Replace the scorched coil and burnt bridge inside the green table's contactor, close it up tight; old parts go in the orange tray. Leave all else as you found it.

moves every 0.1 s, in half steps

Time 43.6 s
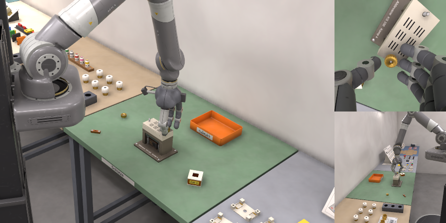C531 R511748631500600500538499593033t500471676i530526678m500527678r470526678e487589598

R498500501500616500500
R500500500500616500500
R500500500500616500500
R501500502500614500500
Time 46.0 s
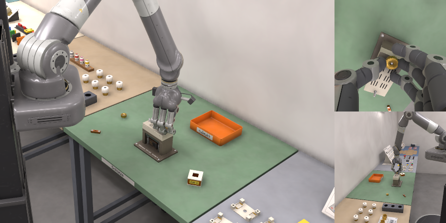C531 R511749632501600500468500405020t500481675i530511676m500523679r470511675e465592628

R499500496498382501500i500502501
R499500496500382500500t500508497m500490497
R499500496500382500500
R501500496500382500500t500508498r500501500
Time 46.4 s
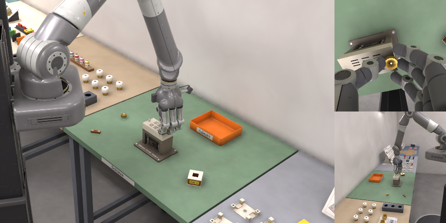C531 R511749632501600500554499416020t500479675i530512676m500523678r470512676e471590620

R501500496501382502500
R501500496501382502500i500501500
R503500497500382500500t500508497m500491497e533496459
R503500497500382500500
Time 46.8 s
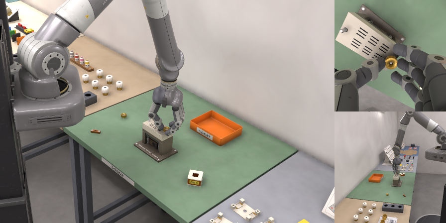C531 R511749631500600500599500489020t500479675i530513676m500523678r470513676e478588611

R503502497500382500500
R503502497500382500500m500492498
R503500497500382500500
R504500499500382500500
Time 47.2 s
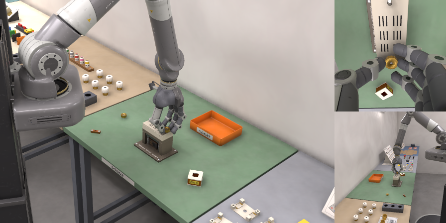C531 R511749631500600500571500571020t500479675i530513676m500523679r470513676e483588604

R504502499500382500500
R504500499500382500500
R504500501500382500500
R504502501500382500500
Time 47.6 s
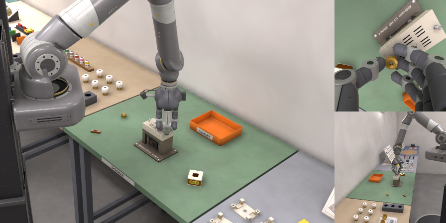C531 R511749631500600500488500599020t500480675i530513676m500523679r470513676e489590596

R504500501500384500500m500490497
R503500501500386500500
R503502501500388500500t500507498
R503502501500390500500t500503499m500495499
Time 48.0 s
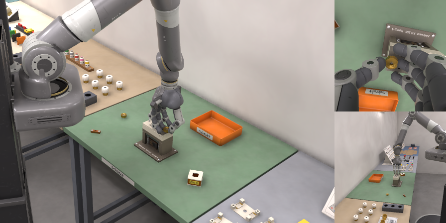C531 R512749631500600500416500554020t500480675i530513676m500523679r470513676e494592588

R501500502500394500500t500499500m500501500e525518460
R501500502500436500500t500498500i500502500m500502500r500502500
R500500500500520500500t500497500i500503500m500503500r500503500
R498498501500584500500t500496500i500505500m500503500r500505500e480484530
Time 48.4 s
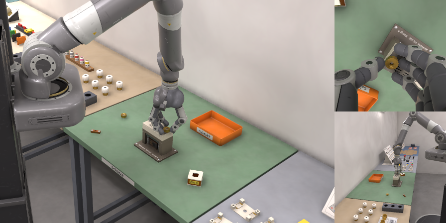C531 R512749631500600500408500538026t500477675i530515676m500526679r470515676e497594583

R498496501500608500500t500494500i500510501m500504499r500510501
R499496498500612500500i500509501m500501499r500510501
R499498496500612500500i500507501r500508501
R499498498500614500500t500498501i500504501m500499500r500504501
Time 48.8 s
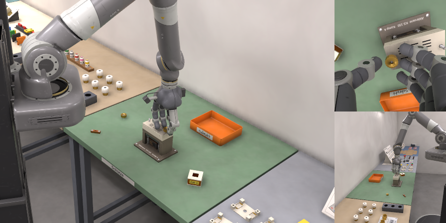C531 R511748631500600500469500595033t500472675i530525677m500528678r470525677e491590591

R498500501500616500500m500499500r500502501
R498500501500616500500
R500498500500616500500i500501500
R500498500500616500500
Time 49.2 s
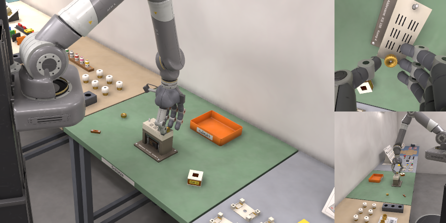C531 R511748631500600500556500583033t500471676i530527678m500527678r470527678e486588599

R498500501500614500500
R498500501500614500500
R498500501500614500500
R501500502500616500500
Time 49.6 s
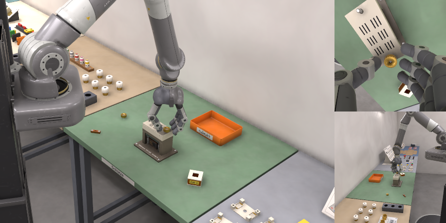C531 R511748631500600500600500509033t500471676i530527678m500527678r470527678e481588607

R501500502500616500500
R500500500500614500500
R500500500499614498500
R500500500499614498500
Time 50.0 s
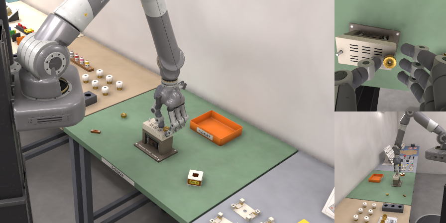C531 R511748631500600500569500427033t500471676i530527678m500527678r470527678e475588614

R499500503500614500500
R500500500500616500500t500501500
R502502499500616500500t500504499i500499500m500498500r500498500
R500504500500614500500t500505500i500496500m500496500r500496500
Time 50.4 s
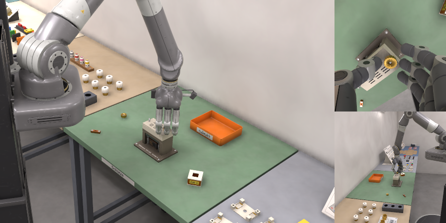C531 R511748631500600500486500401030t500473676i530526678m500526678r470526678e468590623

R500504500500614500500t500505500i500490500m500490500r500494500
R502504499499604498500t500505500i500495500m500495500
R502502499499560498500t500505500i500495500m500499500r500495500
R501500502t500501500i500496500m500500499r500495500
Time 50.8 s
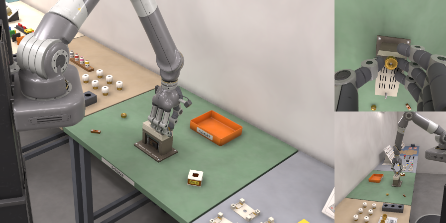C531 R511749631500600500432500427023t500478676i530519678m500524679r470520678e462594631

Rt500502499i500499500m500496499r500499500
Rt500505498i500498499m500493498r500499499
R500500500500488500500t500509497i500497499m500491498r500498499
R500500500500446500500i500497499r500498499e525488473
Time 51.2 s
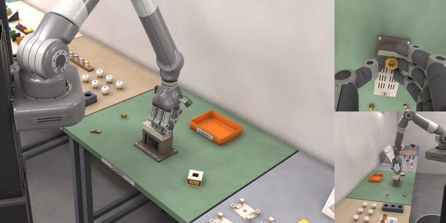C531 R511749631500600500440500420021t500479676i530516677m500523679r470517677e462594631

R500500500500404500500t500509497i500497499m500491498r500498499
R497500499500386500500m500490497r500498499
R497500499500384500500
R499500496500384500500
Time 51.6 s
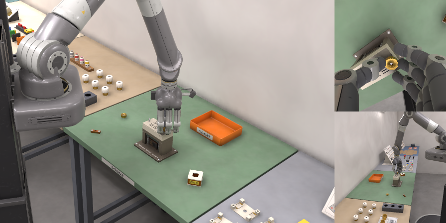C531 R511749632501600500521500402020t500479676i530514677m500523679r470515676e470590622

R499500496500384500500
R499500496500384500500
R501500496500384500500
R501500496498386501500
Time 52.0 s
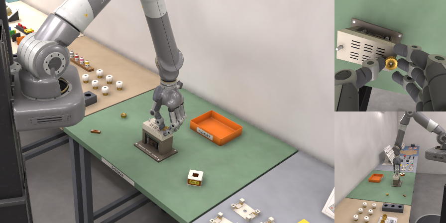C531 R511749632501600500590499456020t500479676i530514677m500523679r470515676e476589614

R503500495498386501500
R503500495501384502500
R503500497501384502500
R503500497500384500500
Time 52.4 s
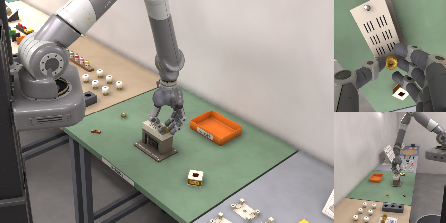C531 R511749631500600500590500543020t500479676i530514677m500523679r470515676e482588606

R503500497500384500500
R504500499500386500500
R506500498500386500500
R506500498500384500500
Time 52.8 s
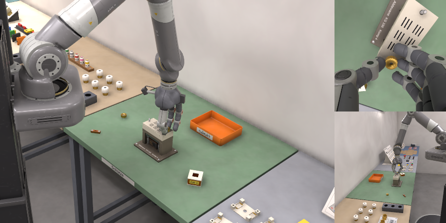C531 R511749631500600500523500597020t500479676i530514677m500523679r470515676e487589599

R504500501500384500500
R504500501500386500500
R504500501500386500500
R503500501500386500500
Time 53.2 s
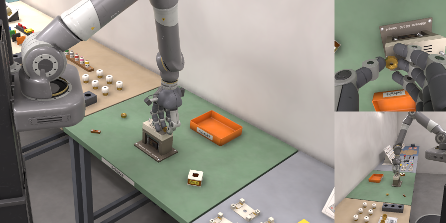C531 R511749631500600500439500579020t500479676i530514677m500523679r470515676e492591590

R503500501500388500500t500506498m500492498
R501500502499392498500t500502499m500497499
R501502502500400500500t500499500i500501500m500501500r500501500e529524454
R501500502500470500500t500497500i500503500m500502500r500503500e511508484
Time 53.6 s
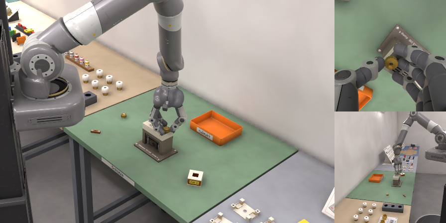C531 R512749631500600500401500517023t500478676i530514676m500525679r470516676e498595581

R500496500500558500500t500497500i500504500m500503500r500504500
R498496501500602500500t500495500i500505500m500503500r500505500
R497498499500612500500t500494500i500509501m500504499r500507501
R501498496500614500500i500508501m500501499r500507501
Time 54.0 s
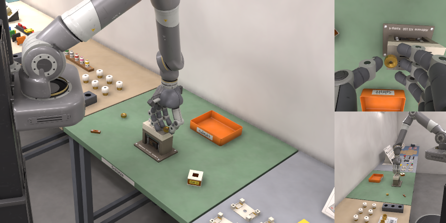C531 R511748631500600500440500580032t500473676i530522677m500529678r470522677e494592587

R499498498500614500500i500506501r500505501
R498498501500616500500r500503501
R498500501500616500500i500502501m500499500r500502501
R499500498500616500500
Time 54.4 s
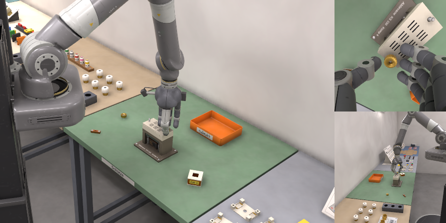C531 R511748631500600500525500597033t500471676i530526678m500528678r470526678e489589595

R499500498500614500500m500499500
R498500501500614500500
R498500501500616500500
R498500501500616500500
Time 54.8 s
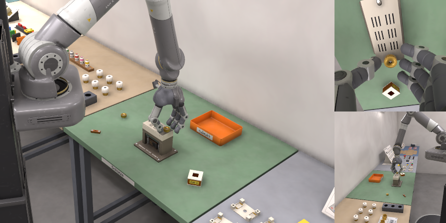C531 R511748631500600500591500541033t500471676i530527678m500527678r470526678e483588603

R499500503500614500500
R501498502502614499500
R500500500502614499500
R500500500500614500500
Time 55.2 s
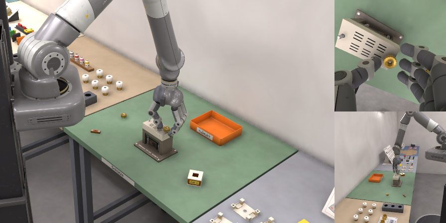C531 R511748631500600500589500454033t500471676i530527678m500527678r470526678e478588610

R500500500500616500500
R501500502500616500500
R500500500500614500500i500499500m500499500r500499500
R500500500500614500500t500502500
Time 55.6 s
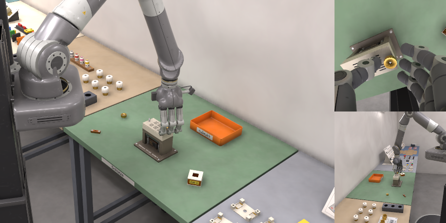C531 R511748631500600500520500402032t500471676i530526678m500527678r470526678e472589618

R500502500500616500500t500505499i500497499m500498499r500497499
R501504502500614500500t500508500i500495500m500492500r500495500
R502504499500614500500t500504500i500495500m500490500
R502504499500584500500t500504500i500496500m500496500r500496500
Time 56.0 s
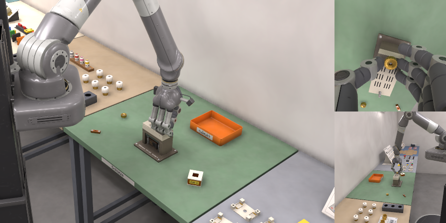C531 R512749631500600500438500421023t500477676i530522678m500523679r470522678e465592628

R501502502500536500500t500499500i500495500m500502500r500495500
Ri500495500
R500500500t500503499i500499500m500495499r500500499
Rt500507498i500499499m500492498r500499499
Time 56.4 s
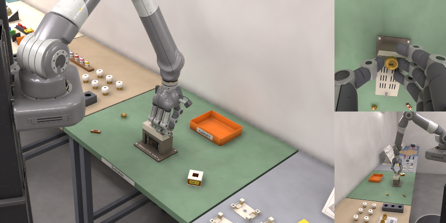C531 R511749631500600500432500427023t500477675i530518678m500523679r470518677e463593630

Rt500510497i500498498m500491498r500498499
R500500500500488500500
R500500500500446500500m500491498
R497500499500404500500i500499500
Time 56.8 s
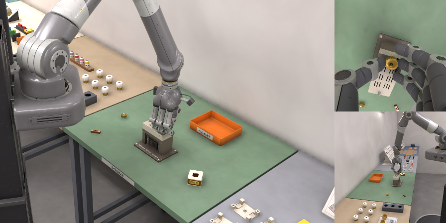C531 R511749631500600500456500410021t500479675i530516676m500523679r470517677e465593628

R497500499500386500500r500499500
R499500498500384500500
R499500498500384500500
R499500496500384500500
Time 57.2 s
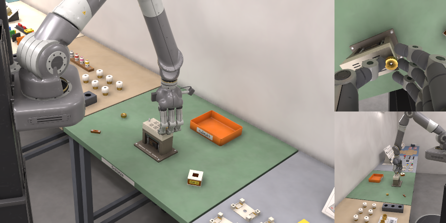C531 R511749632500600500543500410020t500479675i530515676m500523679r470516677e472590620

R499500496500384500500
R501500496500386500500
R501500496500384500500
R501500496500384500500
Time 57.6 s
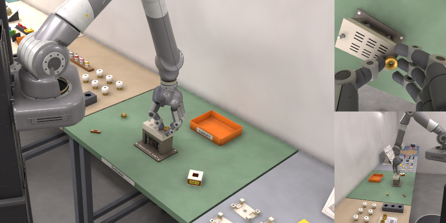C531 R511749631501600500597499477020t500479675i530515676m500523679r470516677e477588612

R503500497501386502500
R503500497501386502500
R503500497500384500500
R503500497500384500500
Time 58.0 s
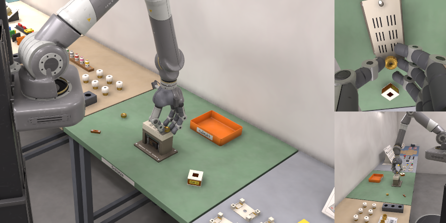C531 R511749631500600500579500562020t500479675i530515676m500522679r470516677e483588605

R504500499500384500500
R504500499500384500500
R504500499500386500500e528508459
R504500499500386500500
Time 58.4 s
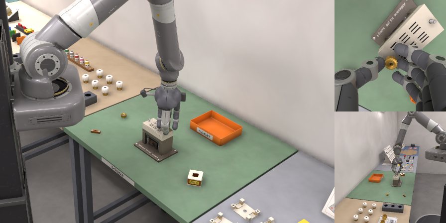C531 R511749631500600500501500600021t500479675i530515676m500523679r470516677e488589596

R504500501500384500500
R504500501499384498500
R503500501499386498500
R503500501498390501500t500506498m500493498
